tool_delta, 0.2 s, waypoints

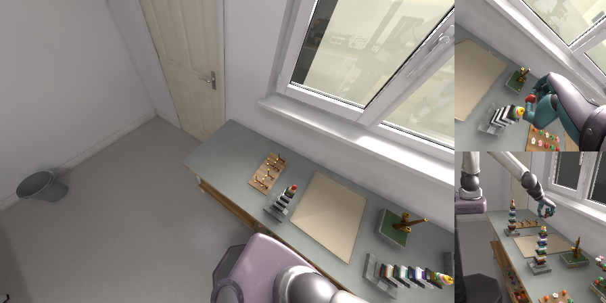R 718 595 -20, 3 100 4, 66 -5 75, 6, tips 18 32 107, 18 60 108, 6 45 64, -10 42 57, -22 42 52. Base. Camera 932, 0 80 60, 100 0 0

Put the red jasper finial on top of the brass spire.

R487490509500500500497t500501499i501495498m500500500r500500500l500500500
